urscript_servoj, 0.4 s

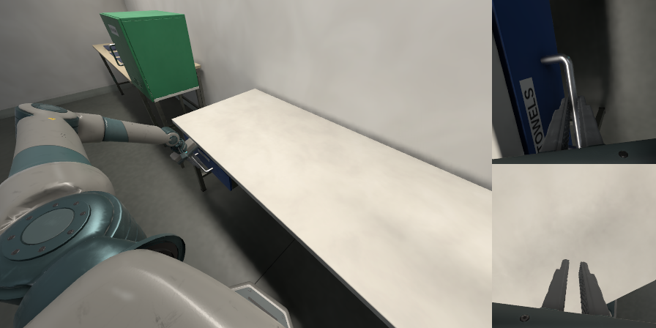R joints 128 63 -124 111 -74 85 -83, 526 -402 1002, 0 0 -100, -82 -58 0, 18. L joints 85 82 -120 93 90 -34 -96, 524 610 699, 35 -10 -93, -90 25 -37, 14. Torso joints 644. Base. Head 32 46. Camera 121 43 1370, 59 37 -72, 53 -85 0
servoj([2.2358, 1.0917, -2.1618, 1.9351, -1.2942, 1.4820, -1.4446]) # right
rq_move(220) # right
servoj([1.4812, 1.4292, -2.0947, 1.6148, 1.5778, -0.5857, -1.6840]) # left
rq_move(227) # left
set_torso([0.644])
set_base([0.000, 0.000, 0.0000])
set_head([0.5593, 0.8018])

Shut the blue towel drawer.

servoj([2.2374, 1.0933, -2.1616, 1.9376, -1.2945, 1.4829, -1.4432]) # right
servoj([1.4792, 1.4385, -2.0904, 1.6190, 1.5808, -0.5756, -1.6927]) # left
rq_move(188) # left
set_base([0.000, 0.000, -0.0016])
